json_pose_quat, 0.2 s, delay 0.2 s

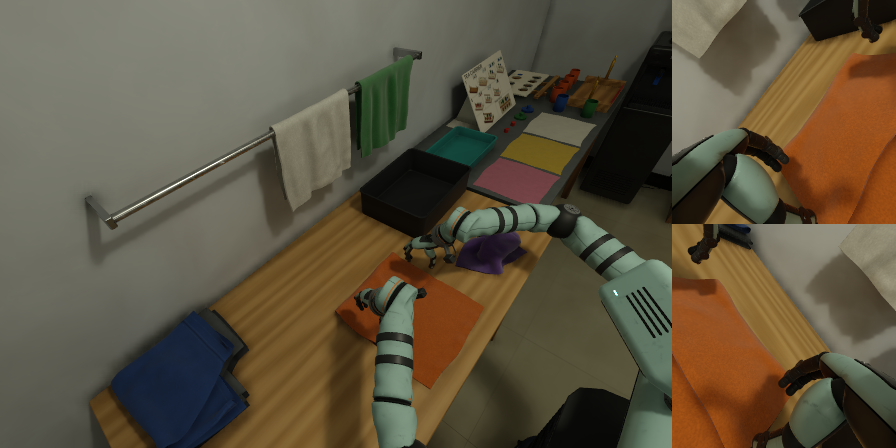R 693 -107 870, -3 -1 -100, 98 18 -3, 53, tips 12 7 104, 18 72 105, 4 72 105. L 692 119 872, -3 1 -100, -99 16 4, 53, tips 13 -6 104, 17 -72 105, 3 -72 105. Base. Camera 387 491 1644, 54 -50 -68, -73 -68 -9
{"right": {"position": [0.693, -0.107, 0.870], "rotation": [0.009, -0.640, -0.768, 0.014], "gripper": 0.053, "thumb": [0.012, 0.007, 0.104], "index": [0.018, 0.072, 0.105], "middle": [0.004, 0.072, 0.105]}, "left": {"position": [0.692, 0.119, 0.872], "rotation": [0.011, 0.647, -0.762, -0.014], "gripper": 0.053, "thumb": [0.013, -0.006, 0.104], "index": [0.017, -0.072, 0.105], "middle": [0.003, -0.072, 0.105]}, "base": [0.000, 0.000, 0.000]}

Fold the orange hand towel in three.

{"right": {"position": [0.659, -0.110, 0.870], "rotation": [0.007, -0.640, -0.768, 0.011], "gripper": 0.041, "thumb": [0.012, 0.013, 0.104], "index": [0.018, 0.065, 0.105], "middle": [0.004, 0.066, 0.105]}, "left": {"position": [0.658, 0.121, 0.871], "rotation": [0.007, 0.648, -0.762, -0.010], "gripper": 0.040, "thumb": [0.013, -0.013, 0.104], "index": [0.017, -0.066, 0.105], "middle": [0.003, -0.066, 0.105]}}
